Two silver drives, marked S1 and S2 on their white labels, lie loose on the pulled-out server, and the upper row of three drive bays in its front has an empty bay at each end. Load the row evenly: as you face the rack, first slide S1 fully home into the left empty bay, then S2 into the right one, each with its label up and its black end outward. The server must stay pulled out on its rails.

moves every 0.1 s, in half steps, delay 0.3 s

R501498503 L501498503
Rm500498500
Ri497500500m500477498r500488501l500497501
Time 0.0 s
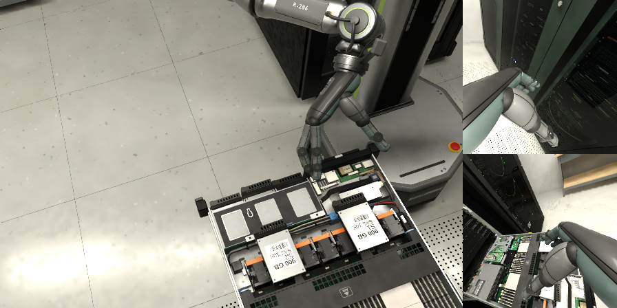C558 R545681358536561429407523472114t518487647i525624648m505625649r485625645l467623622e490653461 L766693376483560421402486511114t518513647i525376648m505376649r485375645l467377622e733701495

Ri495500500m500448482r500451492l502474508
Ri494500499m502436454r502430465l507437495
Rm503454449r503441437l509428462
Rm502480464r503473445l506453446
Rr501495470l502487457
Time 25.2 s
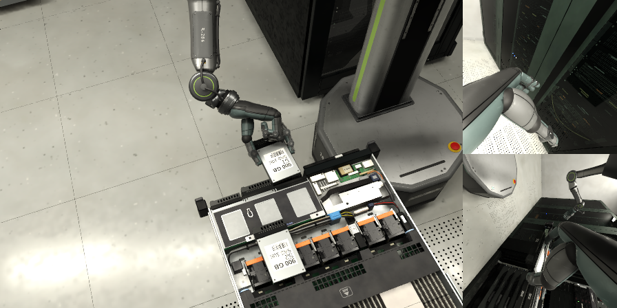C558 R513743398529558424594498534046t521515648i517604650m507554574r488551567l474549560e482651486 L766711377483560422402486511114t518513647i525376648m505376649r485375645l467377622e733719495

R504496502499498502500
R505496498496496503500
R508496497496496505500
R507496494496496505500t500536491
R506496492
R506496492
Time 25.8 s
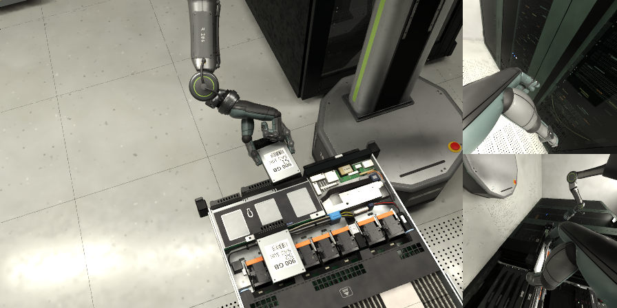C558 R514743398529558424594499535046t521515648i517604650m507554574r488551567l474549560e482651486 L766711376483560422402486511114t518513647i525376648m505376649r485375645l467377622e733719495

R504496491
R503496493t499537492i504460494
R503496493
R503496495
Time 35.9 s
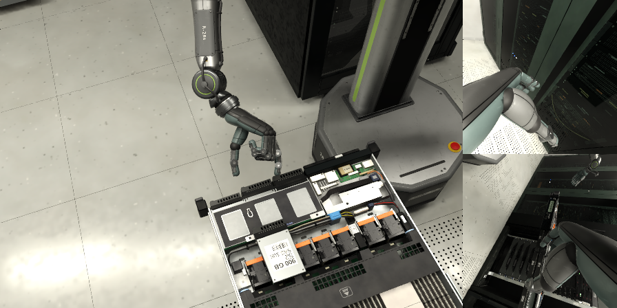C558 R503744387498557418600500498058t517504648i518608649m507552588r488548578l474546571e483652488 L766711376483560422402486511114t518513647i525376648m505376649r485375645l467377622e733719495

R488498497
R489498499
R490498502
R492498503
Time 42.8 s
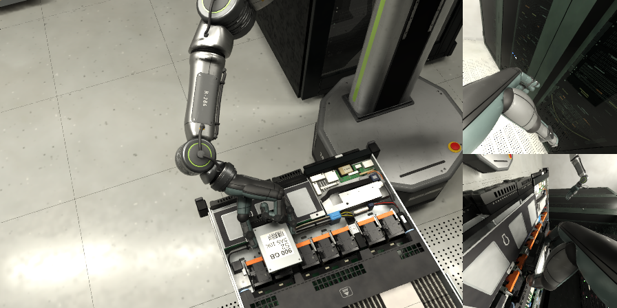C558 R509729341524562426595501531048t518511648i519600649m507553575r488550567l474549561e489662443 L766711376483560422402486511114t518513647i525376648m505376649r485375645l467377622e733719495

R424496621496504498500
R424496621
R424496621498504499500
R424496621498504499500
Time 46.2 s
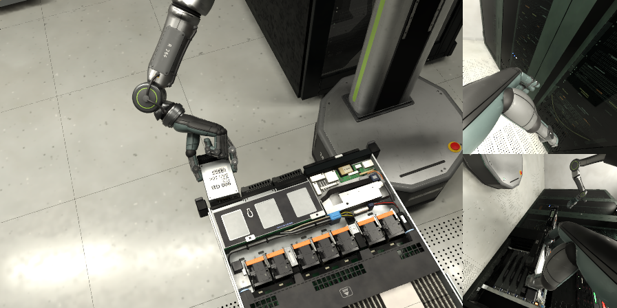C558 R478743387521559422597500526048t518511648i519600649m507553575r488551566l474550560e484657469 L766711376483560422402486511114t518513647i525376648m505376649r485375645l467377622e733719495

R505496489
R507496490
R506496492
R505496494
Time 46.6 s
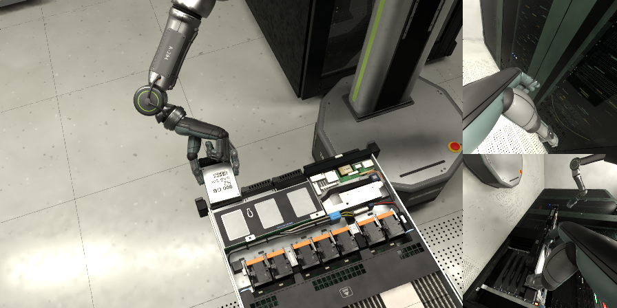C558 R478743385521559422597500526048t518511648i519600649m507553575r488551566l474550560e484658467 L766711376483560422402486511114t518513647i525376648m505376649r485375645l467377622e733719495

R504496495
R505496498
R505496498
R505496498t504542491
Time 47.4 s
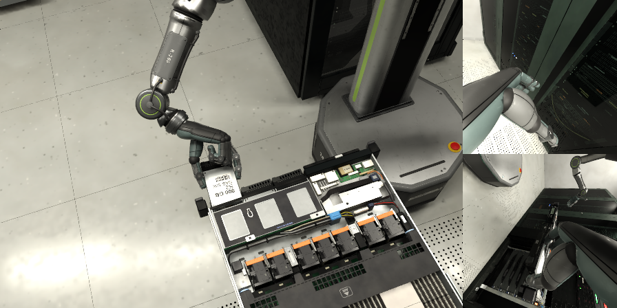C558 R480743382521559422597500526048t519511648i519600649m507553575r488551566l474550560e484658466 L766711376483560422402486511114t518513647i525376648m505376649r485375645l467377622e733719495

R500498487500494500500
R500496487500494500500
R500494487500494500500
R502494487500494500500
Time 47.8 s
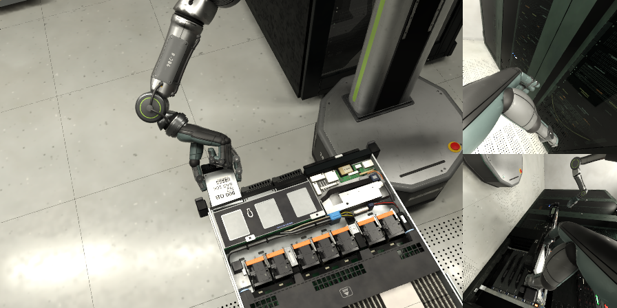C558 R480744381522559422596500527048t520511648i519600649m507553575r488551566l474550560e485660464 L766711376483560422402486511114t518513647i525376648m505376649r485375645l467377622e733719495

R502494486
R503496488499496502500
R502496492
R502496496t501541491
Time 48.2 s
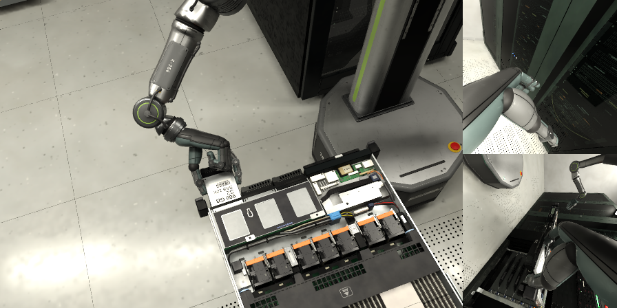C558 R480744378525559423595500531048t520511648i519600649m507553575r488551566l474550560e486662460 L766711376483560422402486511114t518513647i525376648m505376649r485375645l467377622e733719495

hold
hold
Rt501535494i502466494
Rt500515499i501485499
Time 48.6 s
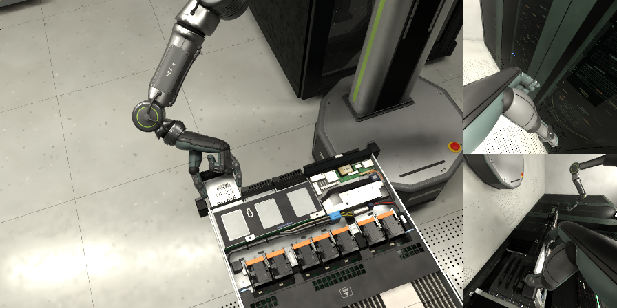C558 R480744376526559423595500532047t520511648i519600649m507553575r488551566l474550560e487662458 L766711376483560422402486511114t518513647i525376648m505376649r485375645l467377622e733719495

Rt500499500i501500500
Ri501500500
Rt500499500i499500500
Ri499500500
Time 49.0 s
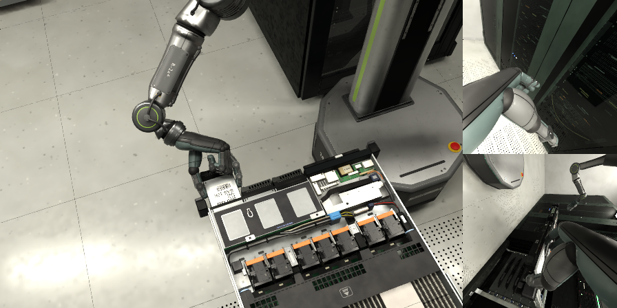C558 R480744376526559424595501532048t519511648i518600649m507553575r488551566l474550560e487662457 L766711376483560422402486511114t518513647i525376648m505376649r485375645l467377622e733719495

Rt500497500i500501500
Rt499493500i500505500m500499503r500499502l500499502
Rt498490499i500508500m500499507r500498505l500498504
Rt497490499i499506500m500498509r500496506l501496505
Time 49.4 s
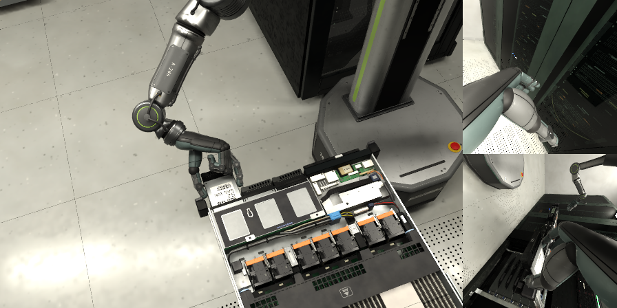C558 R480743376526559423595501532051t520510648i518603649m507553575r488551566l474550560e487662458 L766711377483560422402486511114t518513647i525376648m505376649r485375645l467377622e733719495

Rt496489499i499501500m500499508r500498507l501498506
R500498500i500498500m500500506r500500505
Rt496489499i500497500m500501504r500500505l501500504
R496498509t496488499
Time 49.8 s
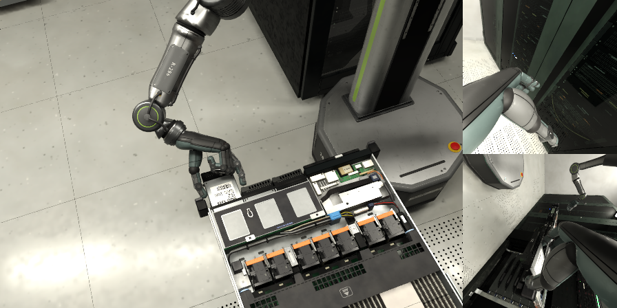C558 R480743376526559424595500532055t520508648i518610649m507551583r488548572l474547565e487662458 L766711377483560422402486511114t518513647i525376648m505376649r485375645l467377622e733719495

R491496524l500500502
R484496543t496488499r500500501
R478496560t499496499l500500501
R477498571t501505500
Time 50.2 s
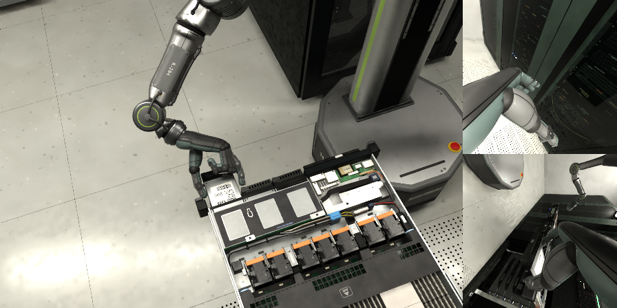C558 R480744377526559424595500532055t518507648i518608649m507552588r489548577l475546570e487662458 L766711376483560422402486511114t518513647i525376648m505376649r485375645l467377622e733719495

R478498574t502507501
R480498566
R482498556
R478498541500508500500
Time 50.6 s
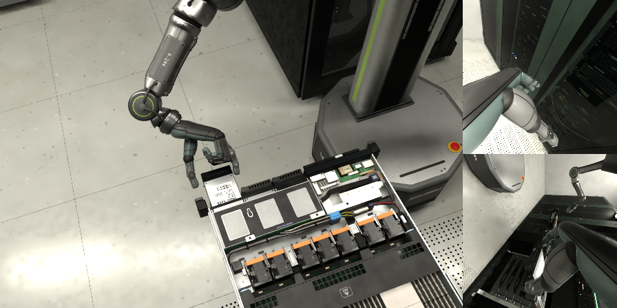C558 R477743386526559424595501532062t516500647i518608649m507552588r489548578l475546571e485660463 L766711376483560421402486511114t518513647i525376648m505376649r485375645l467377622e733719495

R471500524498518499500
R461502512498530499500
R455504507498536499500
R451504505498540499500
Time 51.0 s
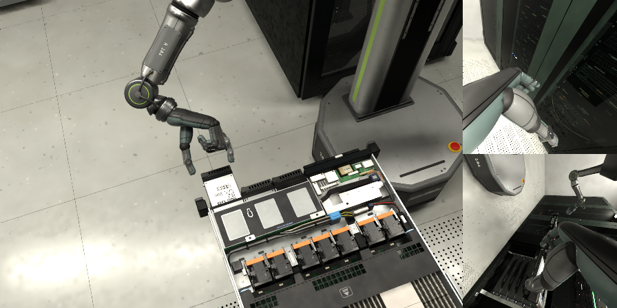C558 R473744394524559423595501530058t518504648i518608649m507552588r489548578l475546571e484659468 L766711376483560422402486511114t518513647i525376648m505376649r485375645l467377622e733719495

R453504502496538500500
R463502494496532500500
R480500482497524501500
R499498471
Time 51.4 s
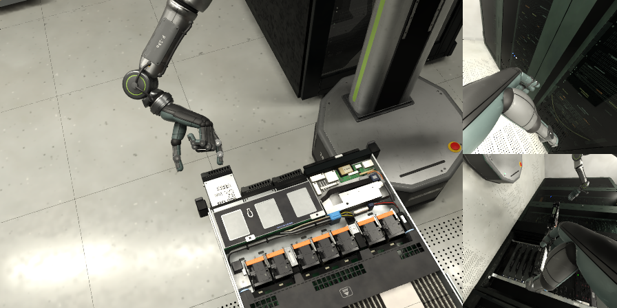C558 R465744395509558419599500511058t518504648i518608649m507552588r489548578l475546571e484659472 L766711376483560422402486511114t518513647i525376648m505376649r485375645l467377622e733719495

R514496462
R522494458
R529492449
R529494449i499501500
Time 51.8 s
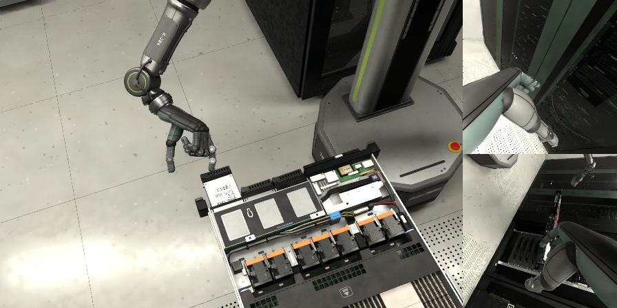C558 R461745392499557418600500499058t518504648i519606649m507552588r489548578l475546571e484659474 L766711376483560422402486511114t518513647i525376648m505376649r485375645l467377622e733719495

R524494454500502500500
R520494458
R516494461
R513494468
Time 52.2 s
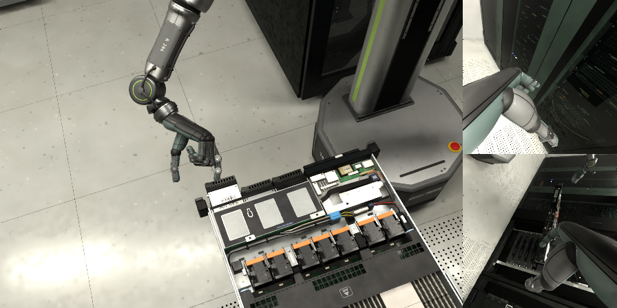C558 R465744384499557418600500499058t518504648i518607649m507552588r489548578l475546571e484658472 L766711376483560422402486511114t518513647i525376648m505376649r485375645l467377622e733719495

R512496475
R507496486
hold
hold
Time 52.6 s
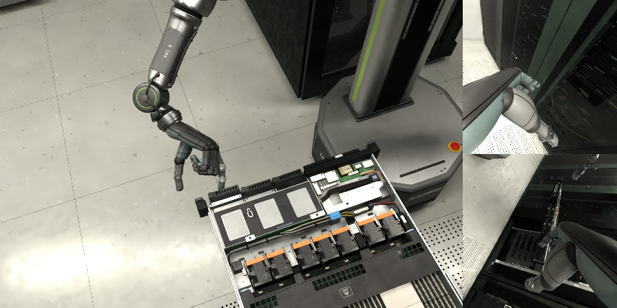C558 R468744378498557418600500498058t518504648i518607649m507552588r489548578l475546571e484659469 L766711376483560422402486511114t518513647i525376648m505376649r485375645l467377622e733719495

hold
R496498505i499501499
R484498510
R468498507
R453498500
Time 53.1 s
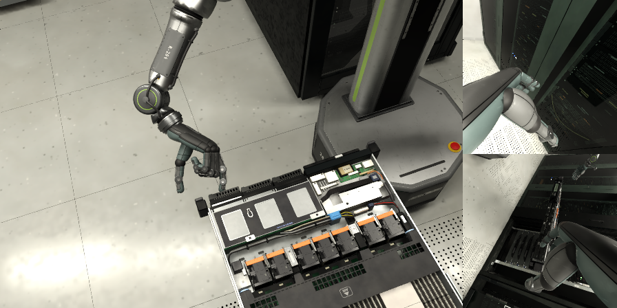C558 R468744377499557418600500498058t518504648i518607649m507552588r489548578l475546571e484659468 L766711377483560422402486511114t518513647i525376648m505376649r485375645l467377622e733719495

R445498489i500500501
R449498482
R463498480
R479496483i501499500
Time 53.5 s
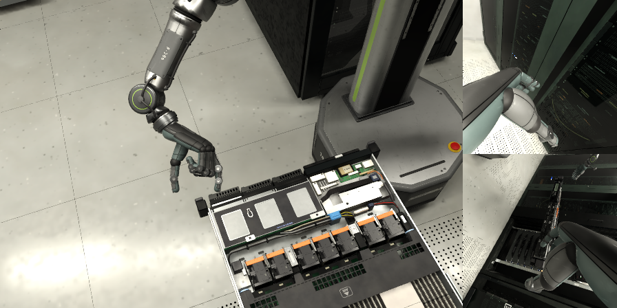C558 R464744377499557418600500498058t518504648i517608649m507552588r489548578l475546571e485661465 L766711377483560421402486511114t518513647i525376648m505376649r485375645l467377622e733719495

R494498488
R503496495
R507498499
R510498502
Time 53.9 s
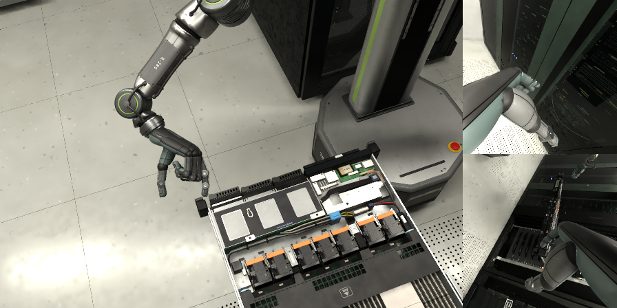C558 R457744374499557418600500498058t518504648i517607649m507552588r489548578l475546571e488665454 L766711376483560422402486511114t518513647i525376648m505376649r485375645l467377622e733719495

R512496503
R512496503
R512496503
R511496505
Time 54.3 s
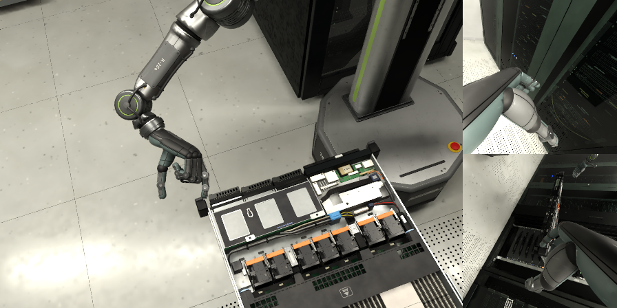C558 R457744373498557418600500498058t518504648i518607649m507552588r489548578l475546571e488665454 L766711377483560422402486511114t518513647i525376648m505376649r485375645l467377622e733719495

R512496503
R513496504i499503500
R517496506
R519496507i499506499
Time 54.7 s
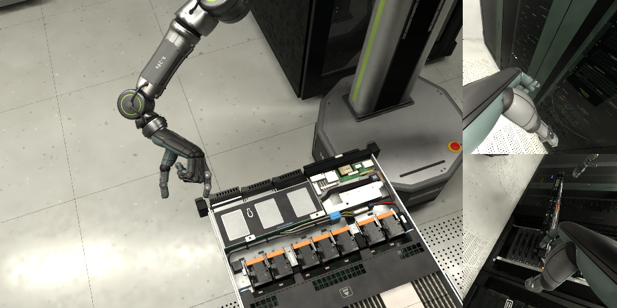C558 R459744374498557418600500498057t518504648i518605649m507552588r489548578l475546571e487664457 L766711377483560422402486511114t518513647i525376648m505376649r485375645l467377622e733719495

R523496507i500508499
R523496507
R517498506
Ri500499500
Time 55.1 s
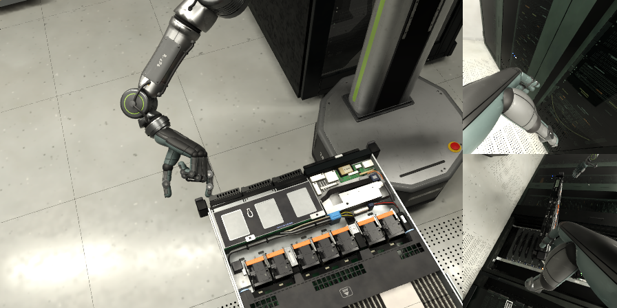C558 R461744374498557418600500498057t518504648i518605650m507552588r489548578l475546571e486663460 L766711376483560422402486511114t518513647i525376648m505376649r485375645l467377622e733719495

Ri500497500
hold
hold
hold
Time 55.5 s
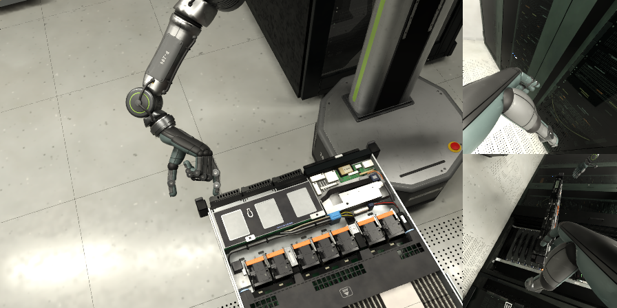C558 R464744375498557418600500498059t518504648i518610649m507552588r489548578l475546571e486661463 L766711377483560422402486511114t518513647i525376648m505376649r485375645l467377622e733719495

R504496497
R503496493
R500496491
R493496492
R487496494
R487498496
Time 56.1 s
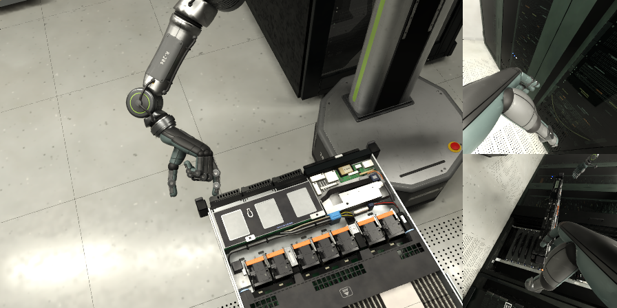C558 R464744374498557418600500498058t518504648i518607649m507552588r489548578l475546571e486662463 L766711376483560422402486511114t518513647i525376648m505376649r485375645l467377622e733719495

R488498497
R489498499
R490498502i500500501
R494496504
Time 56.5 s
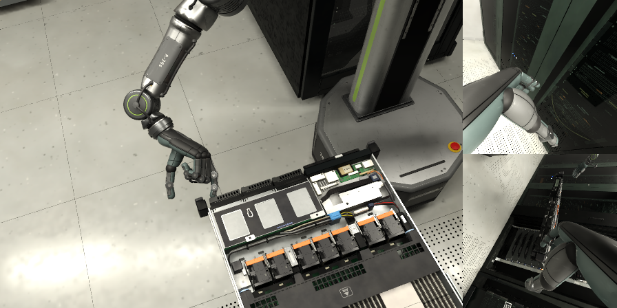C558 R462744373498557418600500498058t518504648i518607649m507552588r489548578l475546571e486663460 L766711376483560422402486511114t518513647i525376648m505376649r485375645l467377622e733719495

Ri500497501
hold
Ri500495500
hold
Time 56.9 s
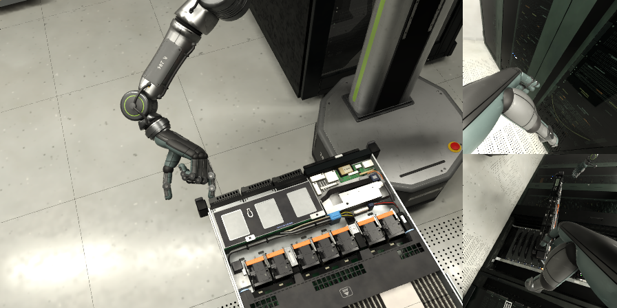C558 R461744373499557418600500498059t518504648i518610649m507552588r489548578l475546571e487664458 L766711376483560422402486511114t518513647i525376648m505376649r485375645l467377622e733719495

Ri500494500
Ri500493500
R499498506t500497500i500497501
R497496516t500493500i500501501
R494492531t500490500i500506501
R492476545t500489500i500510500
R488458554t500490499i500512498
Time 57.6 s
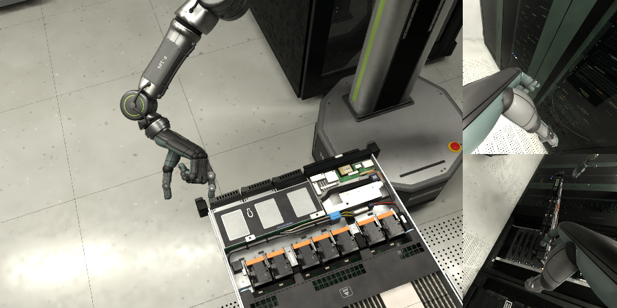C558 R460744373498557418600500498061t518502648i518610649m507552588r489548578l475546571e487663458 L766711376483560422402486511114t518513647i525376648m505376649r485375645l467377622e733719495

R484440557
R483432554
R484434548
R486440542
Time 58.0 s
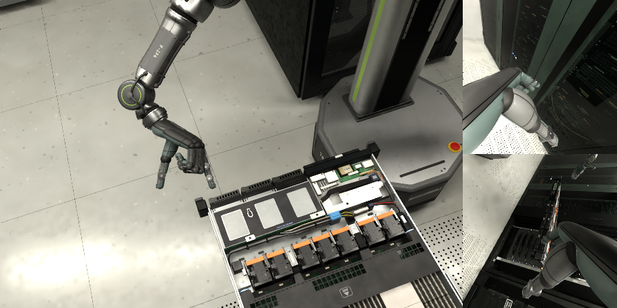C558 R458740380498557418600500498080t518489647i518621649m507552588r489548578l475546571e485659464 L766711376483560421402486511114t518513647i525376648m505376649r485375645l467377622e733719495

R488450534
R492460527
R494474517
hold
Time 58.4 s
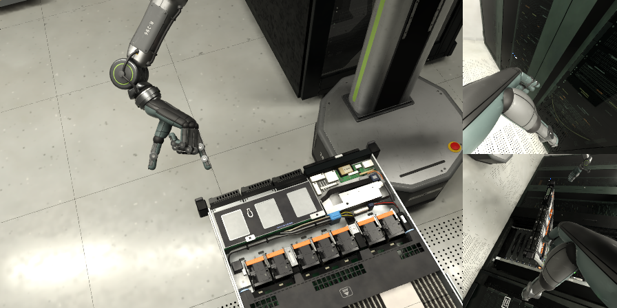C558 R456730387498558418600500498083t518487647i518624648m507552588r489548578l475546571e480647471 L766711377483560421402486511114t518513647i525376648m505376649r485375645l467377622e733719495

hold
hold
hold
hold
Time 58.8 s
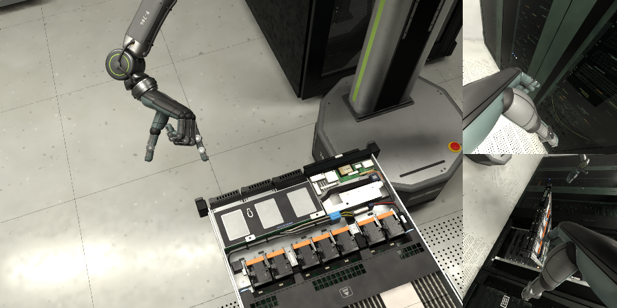C558 R455727389498557418600500498083t518487647i518624648m507552588r489548578l475546571e478642474 L766711376483560422402486511114t518513647i525376648m505376649r485375645l467377622e733719495

hold
hold
hold
hold
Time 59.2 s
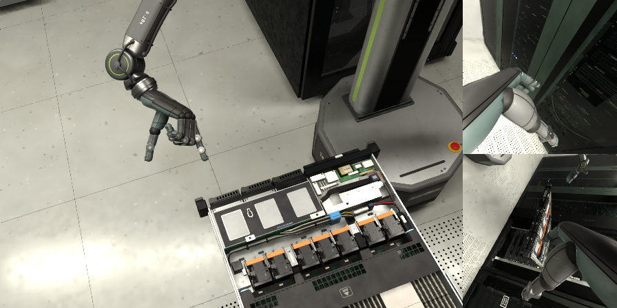C558 R455727389498557418600500498083t518487647i518624648m507552588r489548578l475546571e478642474 L766711376483560422402486511114t518513647i525376648m505376649r485375645l467377622e733719495

hold
hold
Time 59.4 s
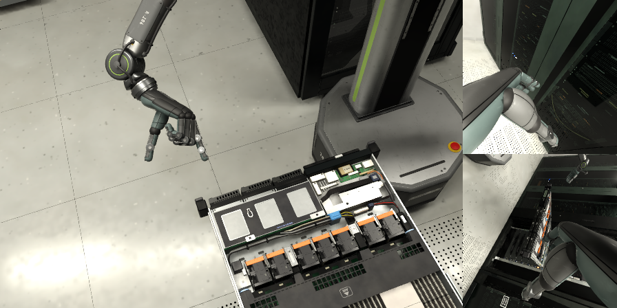C558 R455727389498557418600500498083t518487647i518624648m507552588r489548578l475546571e478642474 L766711376483560422402486511114t518513647i525376648m505376649r485375645l467377622e733719495

hold
hold
hold
hold
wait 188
done
